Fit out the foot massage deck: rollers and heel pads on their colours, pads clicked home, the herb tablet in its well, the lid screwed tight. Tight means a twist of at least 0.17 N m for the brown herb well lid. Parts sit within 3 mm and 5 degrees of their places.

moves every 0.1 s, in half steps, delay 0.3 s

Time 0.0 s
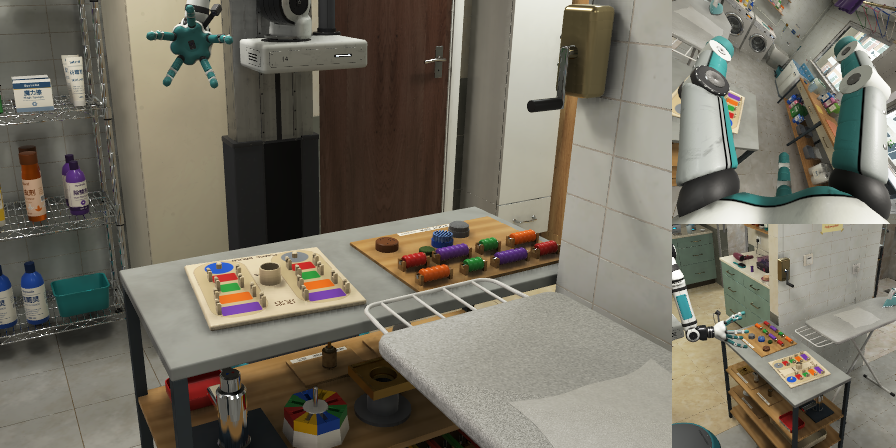C520 R418544655515507401404524487158t500410647i585472647m553573647r447573647l415472647e434445741

hold
B503498500
B512494500
R500500498 B524488500
B535483500
B543479500
B547476500
B548475500
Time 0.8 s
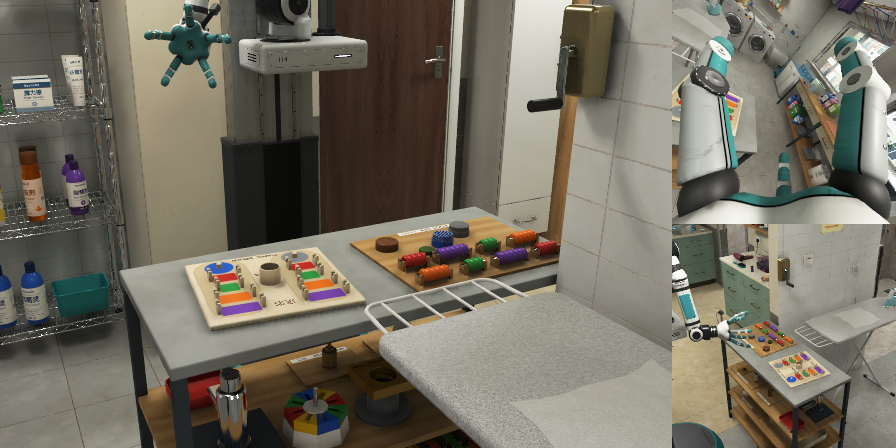C520 R418544649515507401404524487158t500410647i585472647m553573647r447573647l415472647e434445735

B546476500
B541479499
B533484499
B523489500
B512494501
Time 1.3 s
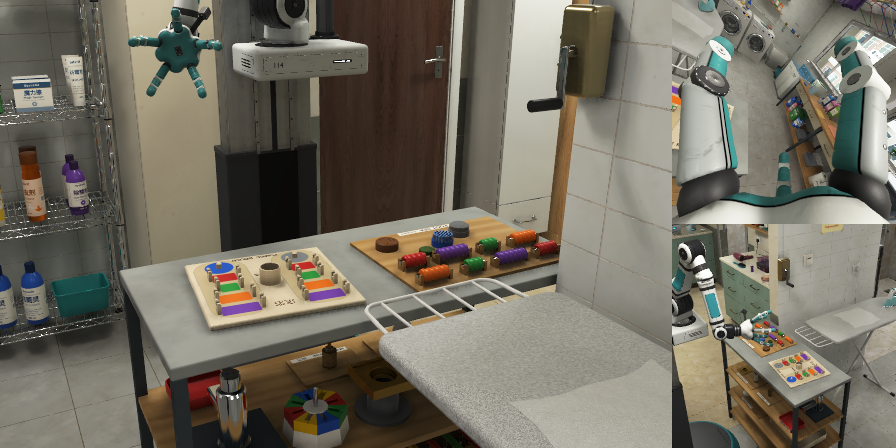C520 R417545617515507401404525487158t500410647i585472647m553573647r447573647l415472647e433445703

hold
hold
hold
hold
hold
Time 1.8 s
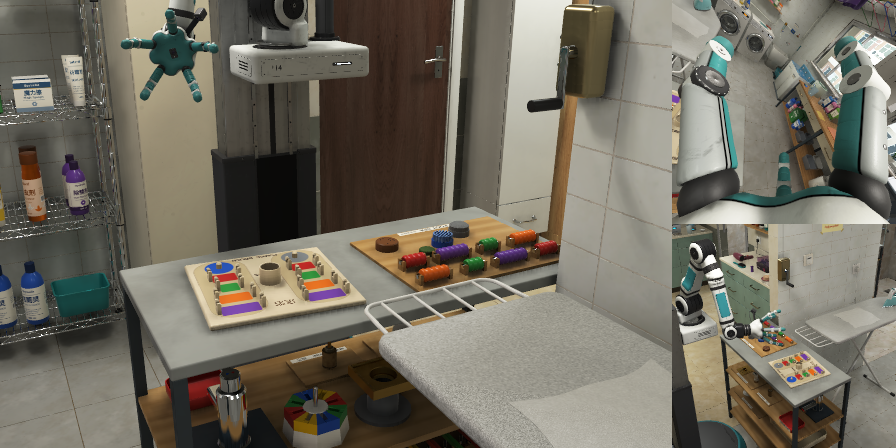C520 R417544611515507401404524487158t500410647i585472647m553573647r447573647l415472647e433444696

hold
hold
hold
Ri501500500l499500500
Ri506498497l494498497
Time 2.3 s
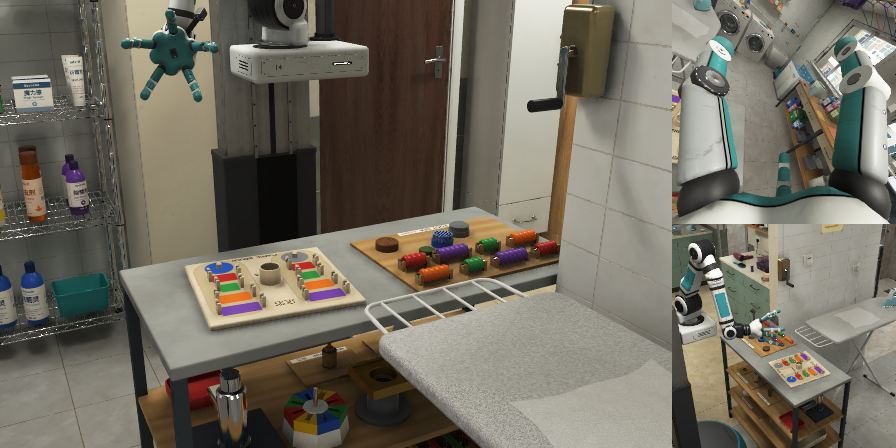C520 R417544610515507401404524487158t500410647i585472647m553573647r447573647l415472647e433445696

Ri514496493l486496493
Ri517494490l483494490
Ri517495489l483495489
Ri512496491l488496491
Ri510497492l490497492
hold
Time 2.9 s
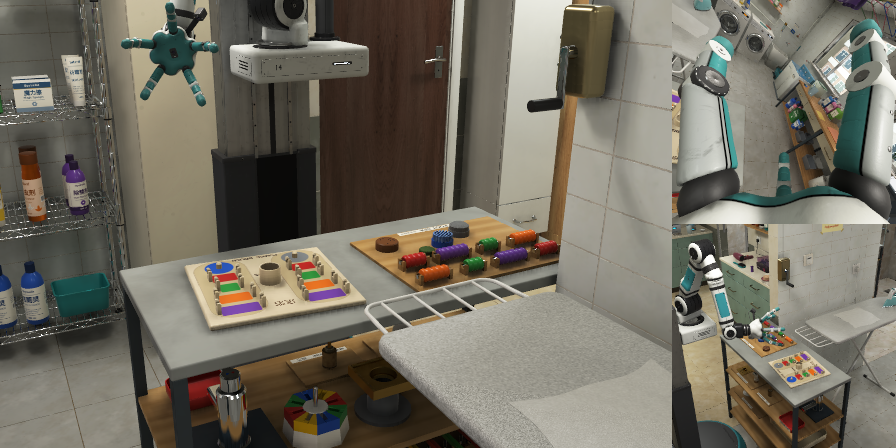C520 R417544610515507401404524487158t500410647i603467637m553573647r447573647l397467637e433445696

hold
R508498501502496500500t500502500m499498500r501498500
R516496500504488499500t500506500m497495500r503495500
R530494499508480499500t500509500m495493500r505493500
R540492500510472500500t500510500m494492500r506492500
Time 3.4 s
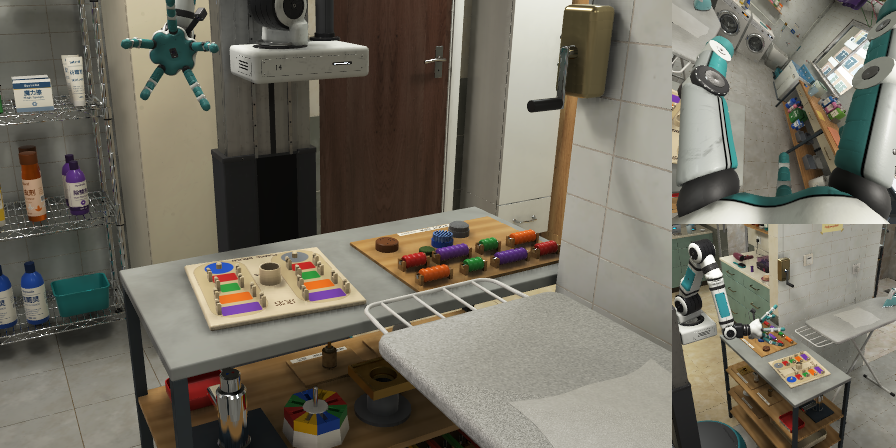C520 R417544610516508402404525486158t500411647i613463629m552572647r448572647l387463629e433444696

R549492501512466502500t500509500m494492500r506492500
R552492498514466502500t500507500m494492500r506492500
R552492498517466504500t500505500m494492500r506492500
R554492498517466506500t500505500m494491500r506491500
R554492498515466506500t500506500m494491500r506491500
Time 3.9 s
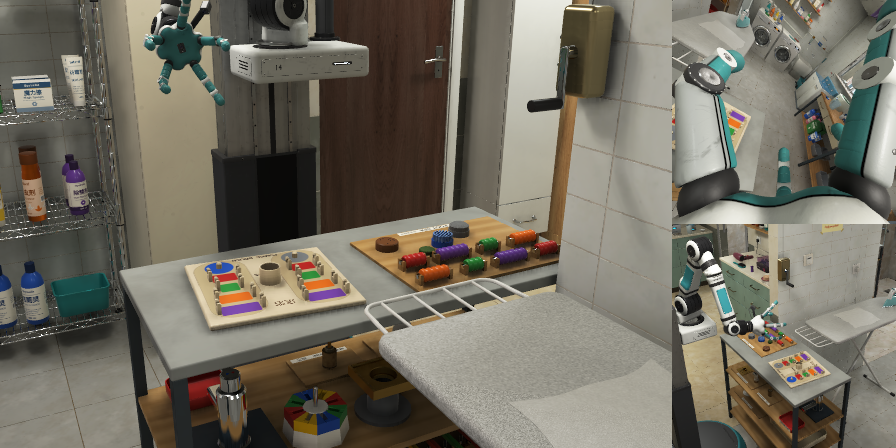C520 R427543610537516409409526467135t500424647i613463629m545561647r455561647l387463629e436443699

R556490498515466508500t500507500m493491500r507491500
R556490498516466510500t500508500m493491500r507491500
R558490497516468512500t500508500m493491500r507491500
R559490499514468514500t500508500m493491500r507491500
R561490499515468516500t500508500m493491500r507491500
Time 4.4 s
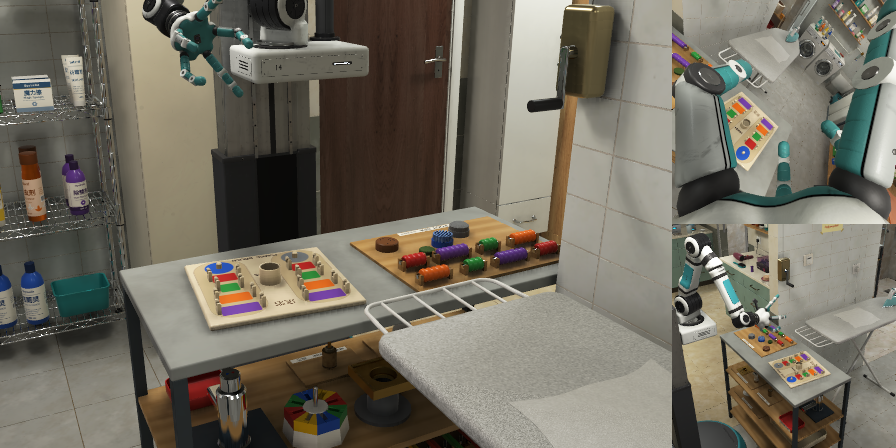C520 R443542610562531428421528445107t500434647i613463629m535548647r465548647l387463629e442440701

R562490497513470518500t500508500m493491500r507491500
R562490497511470519500t500509500m493491500r507491500
R564490498511470521500t500510500m493491500r507491500
R564488498510472523500t500511500m493490500r507490500
R566488498508472523500t500511499m497495499r503495499
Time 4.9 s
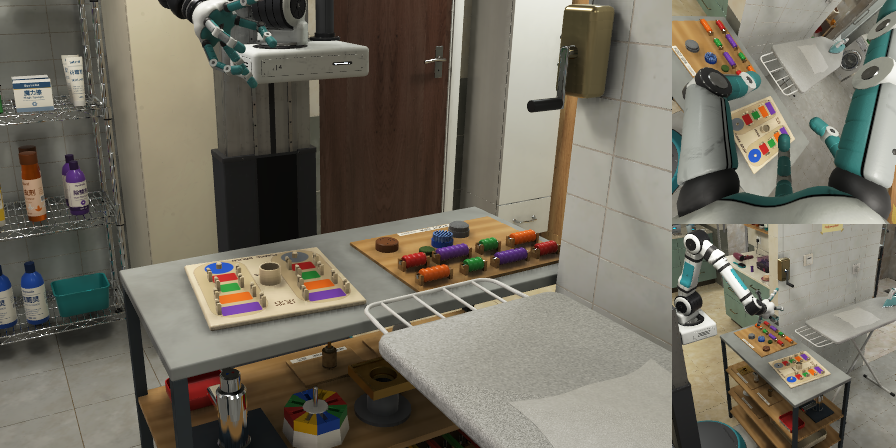C520 R461540610573551455437525426072t500448647i613463629m524533647r476533647l387463629e451438702

R568488498506472523500t500511499m497496499r503496499
R568490498502474526500t500511500
R569490500500474526500t500503499m498497499r502497499
R571488499498476527500t500514494i498501502m491487494r509487494l502501502
R573488499496476527500t500502500i499500500m500500501r500500501l501500500
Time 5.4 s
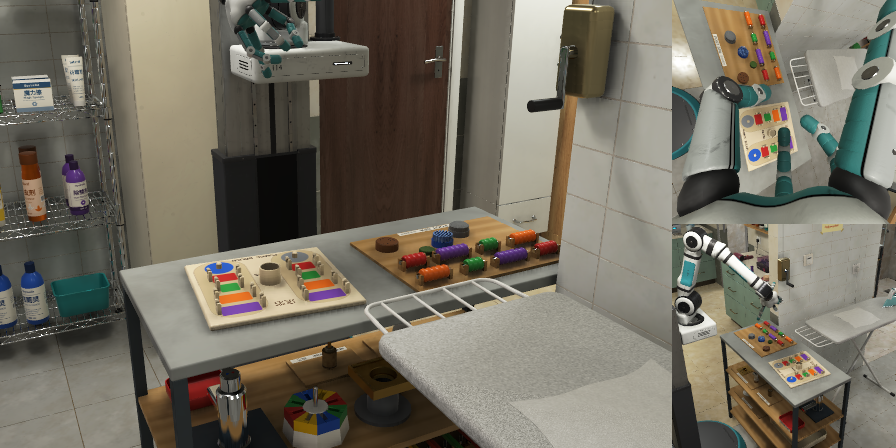C520 R479538610568570478453518413046t500466646i613463629m517524646r483524646l387463629e458436705

R573488501492476527500t500501502i500500499m502503502r498503502l500500499
R573488501490478528500t500498501i501499499m502502501r498502501l499499499
R573488501486478526500t500500501i502499499m502503501r498503501l498499499
R573490501484478525500
R573490501481478523500
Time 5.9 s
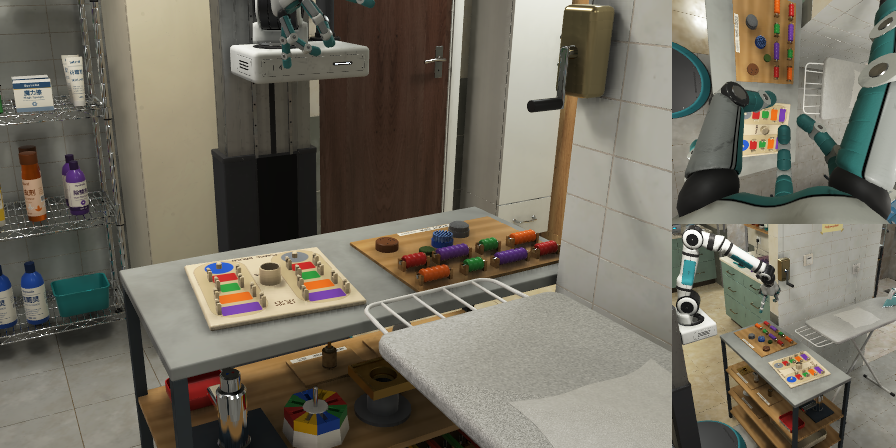C520 R497536609553584487469505405038t500471646i612464630m515521646r485521646l388464630e463436707

R573490501479478521500
R573488501476478518500
R573488503474480516500
R571490503472480514500
R571490503471478510500
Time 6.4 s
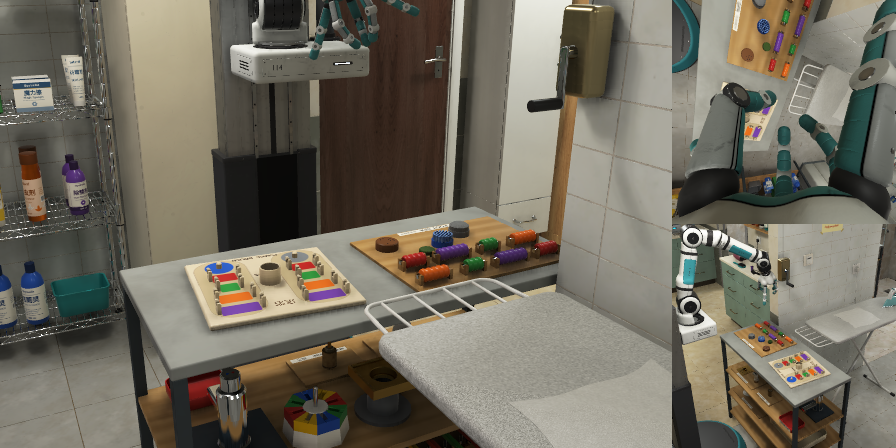C520 R519534609535591480493481402041t500471647i612464630m517523647r483523647l388464630e468435711

R569492502471478508500
R569492502471480506500
R567492502470478502500
R567490502470478501500
R563492503471478498500
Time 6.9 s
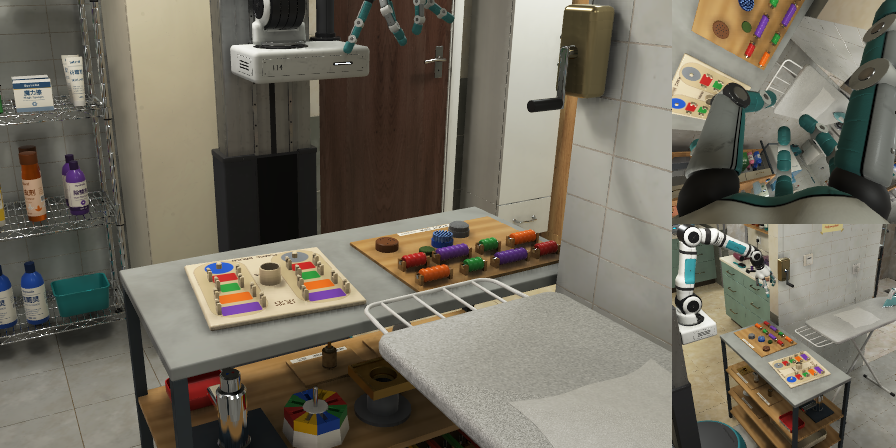C520 R538531609531587462514456411041t500471647i611464630m517523647r483523647l389464630e471435712

R557492504473480498500
R541494502479484497500
R525494502487490496500
R508496501
hold
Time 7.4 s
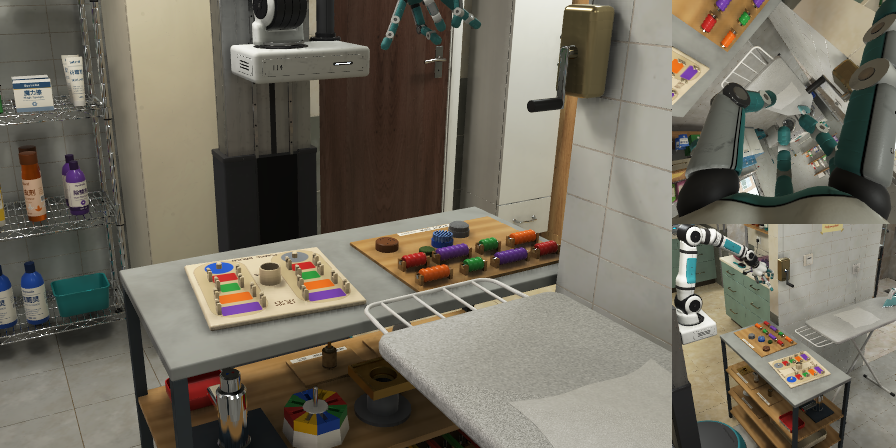C520 R555529609539576448529436428041t500471647i611464630m517523647r483523647l389464630e474436712

hold
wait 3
R492498501
hold
hold
hold
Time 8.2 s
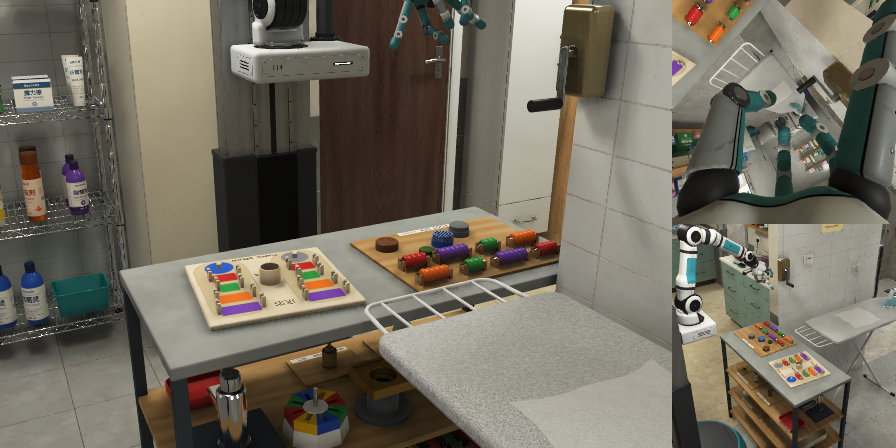C520 R557529609541575448530435430041t500471647i611464630m517523647r483523647l389464630e474436712

hold
R496502503e500506500
R496512503e500514500
R496520501e500522500
R496526501e500530500
R496532501e500538500
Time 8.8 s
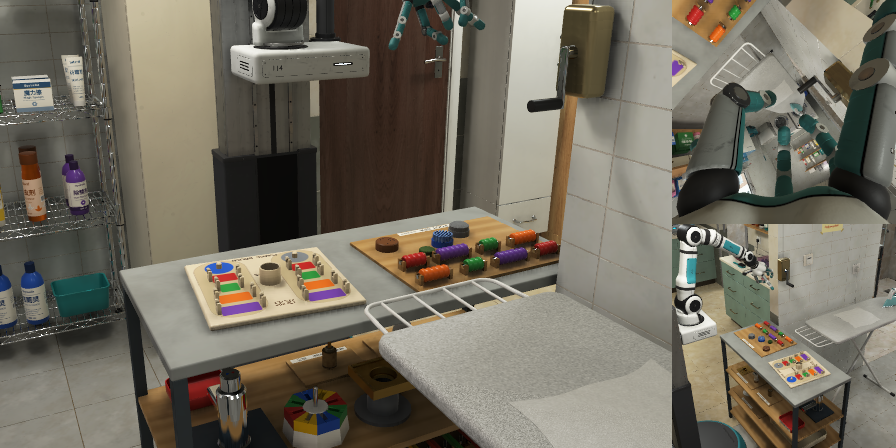C520 R556531609541575448530435430041t500471647i611464630m517523647r483523647l389464630e474437712

R496540501e500542500
R496546501e502544498
R496552501e503544495
R496546501e502542498
R496542503e500542500
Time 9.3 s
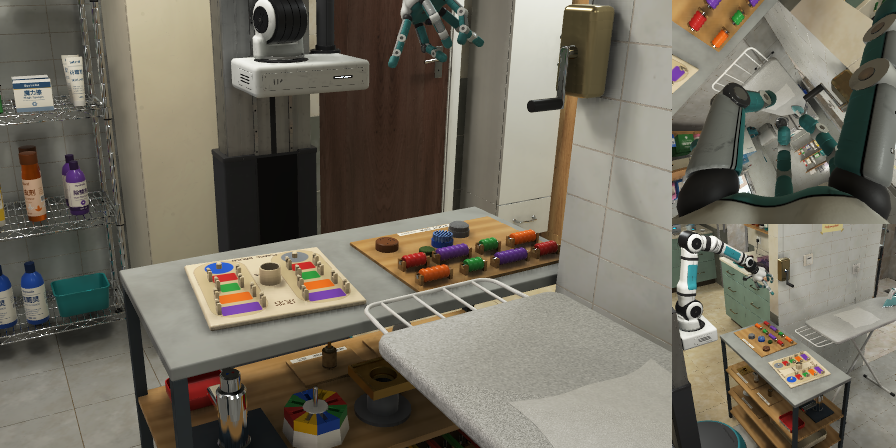C520 R556539609541575448530435430041t500471647i611464630m517523647r483523647l389464630e474444712

R496538503e500542500
R496540501e500542500
R498540500e500542500
R496538501e500542500
R496538501e500540500
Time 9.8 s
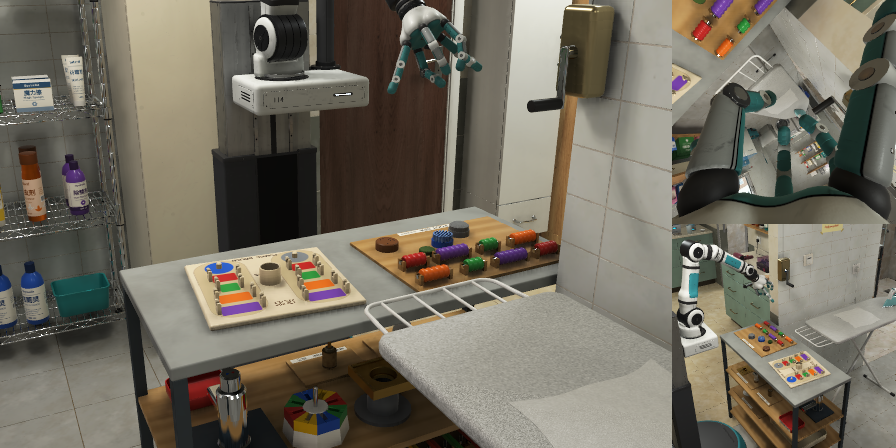C520 R556553609541574448530435430041t500471647i611464630m517523647r483523647l389464630e474458712

R496538501e500540500
R496538503e500542500
R496540503e500542500
R496540501e500542500
R498538500e500542500
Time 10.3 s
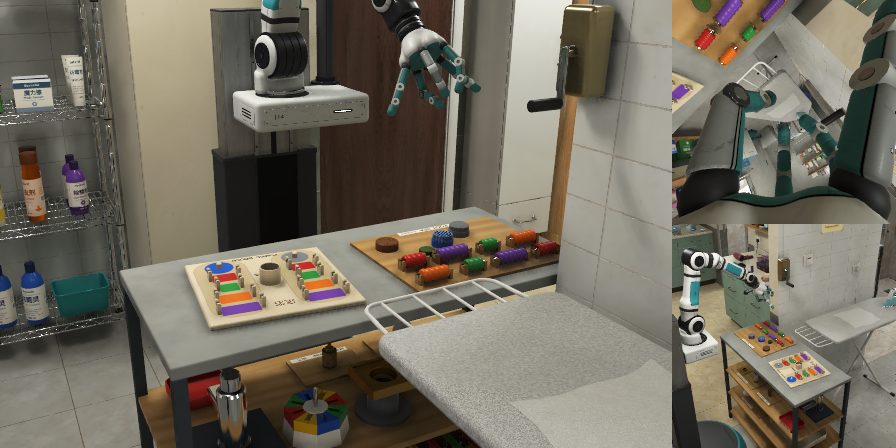C520 R556564609541575448529435430041t500471647i611464630m517523647r483523647l389464630e474469712

R498536500e500542500
R496540501e500542500
R496540501e500542500
R496538501e500542500
R496540501e500542500
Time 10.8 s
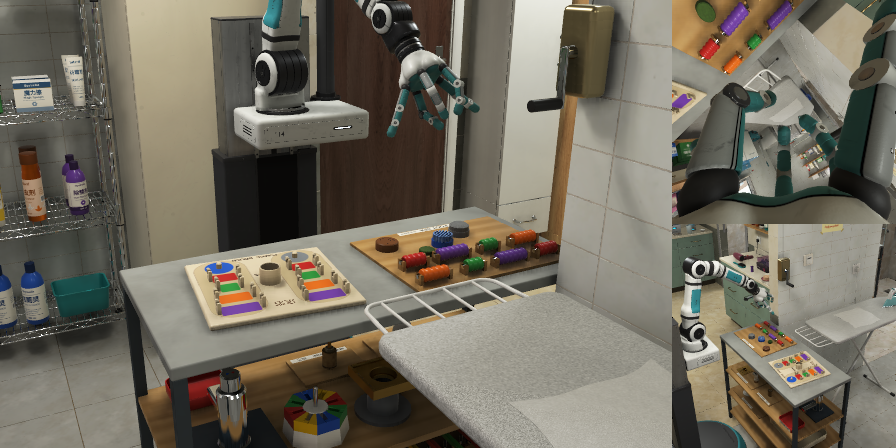C520 R556576609541574448530435430041t500471647i611464630m517523647r483523647l389464630e474480712

R496542501e500542500
R498540502e500542500
R498538502e500542500
R496538501e500542500
R496540501e500542500
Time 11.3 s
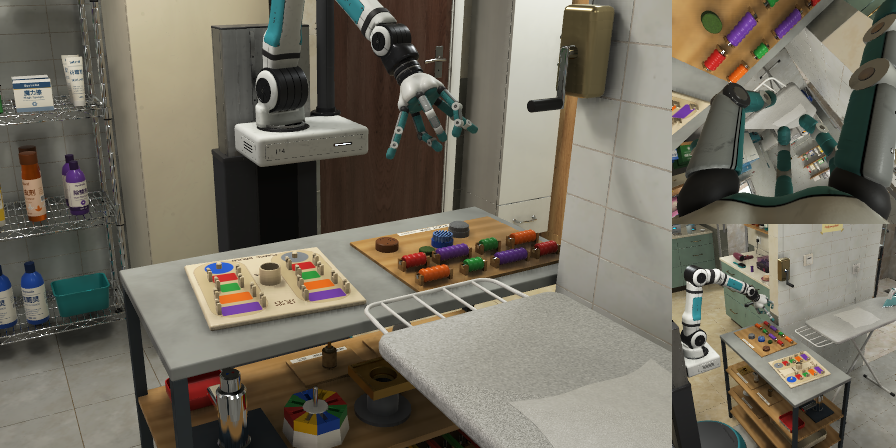C520 R556587609541575448529435430041t500471647i611464630m517523647r483523647l389464630e474492712

R496538501e500542500
R498540500e500542500
R498540500e500542500
R496540501e500542500
R496538501e498542502
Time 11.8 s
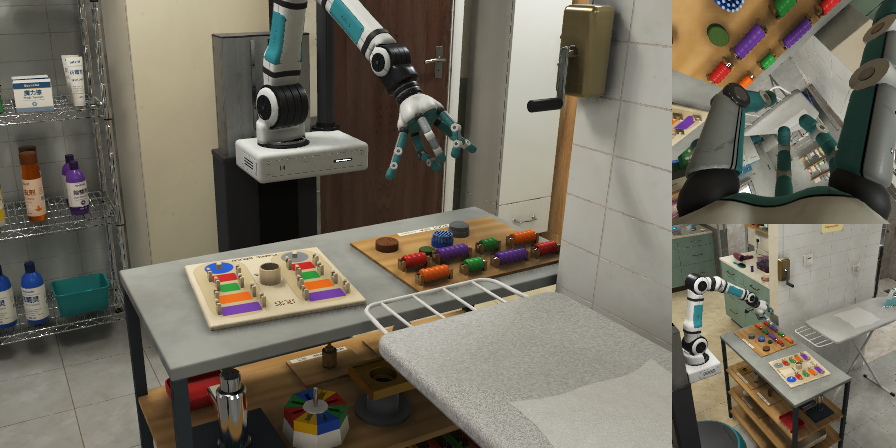C520 R556597609541575448530435430041t500471647i611464630m517523647r483523647l389464630e474501712

R496540501e500542500
R498538500e500542500
R498534502e498540502
R498526502e497538505
R496516501e497528505
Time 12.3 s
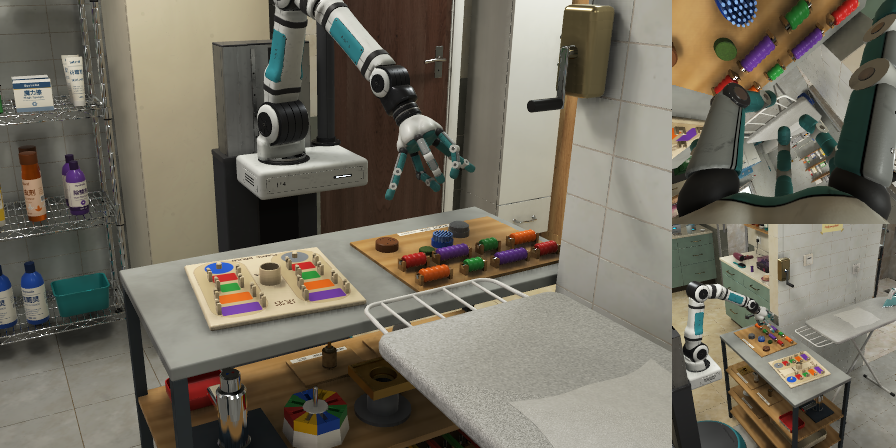C520 R556609609541575448529435430041t500471647i611464630m517523647r483523647l389464630e474514712

R496510501e498514502
hold
R498500500
hold
hold
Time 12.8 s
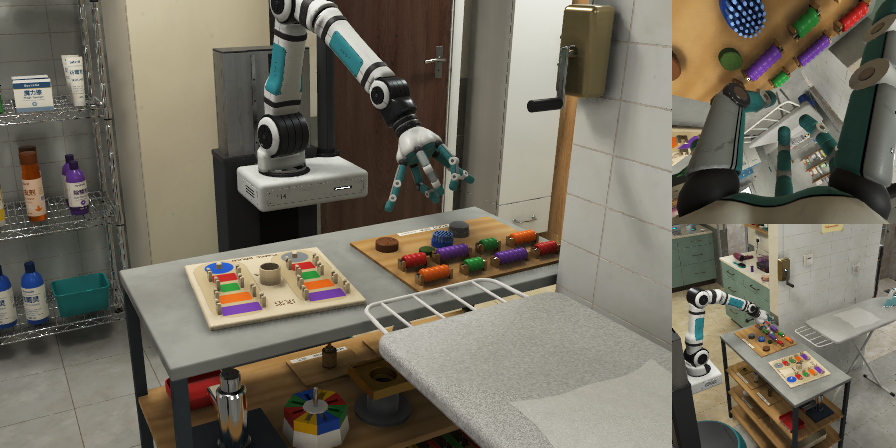C520 R556614609541574448529435430041t500471647i611464630m517523647r483523647l389464630e473521712

hold
R500500498503500504500
R503504493507500507500
R510510484514500512500
R515514478521500517500
R518522473523500521500
R520530473524500523500
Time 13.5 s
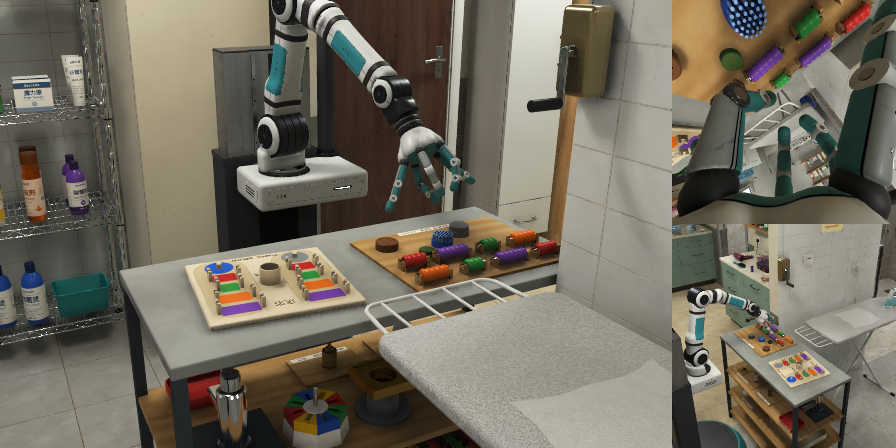C520 R557615608538578450532438428041t500471647i611464630m517523647r483523647l389464630e476521709

R518536475524500523500
R515538478526502522500
R508538485523502521500
R505534491519500517500
R501524496514500512500
